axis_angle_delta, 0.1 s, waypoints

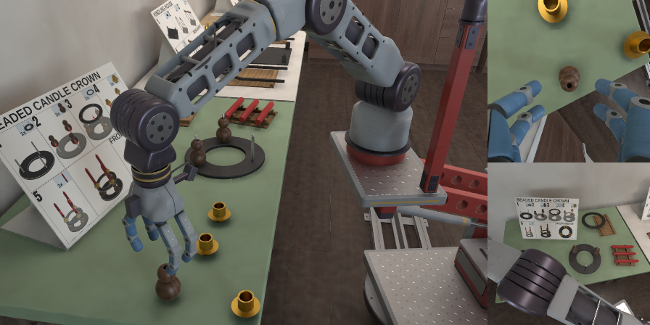R 835 460 116, 0 -1 -100, -74 67 -1, 68, tips 19 -42 147, 18 42 147, -18 42 147, -18 -42 146. Base. Camera 723 1045 644, -4 -85 -52, -100 5 0

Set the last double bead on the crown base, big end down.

position: -0.3 -0.2 -5.4; rotation: 0.84 -0.26 -0.47 0.2; gripper: 5.3; thumb: 0.0 0.8 0.0; index: 0.0 -0.8 0.0; middle: 0.0 -0.7 0.0; ring: 0.0 0.8 0.0
base: 0.0 0.0 0.0
